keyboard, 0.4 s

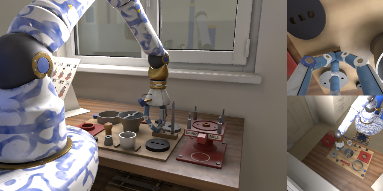R 51 313 816, 0 100 -1, -36 0 93, 1, tips 0 -7 146, 7 4 146, -9 5 144. Camera 352, 0 23 97, 100 0 0

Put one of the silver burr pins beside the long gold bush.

> r6 x1
